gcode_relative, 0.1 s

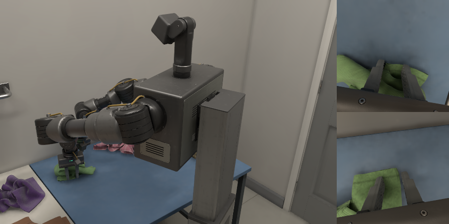R 669 -75 821, 32 -8 -94, -23 -97 1, 32. L 559 70 819, 5 -4 -100, 61 79 0, 32. Base. Camera -439 985 1755, 44 -80 -41, -87 -49 4

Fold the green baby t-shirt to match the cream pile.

T1 G91 G1 X0.4 Y0.8 Z-1.3
T2 G91 G1 X-0.2 Y-0.5 Z-0.3
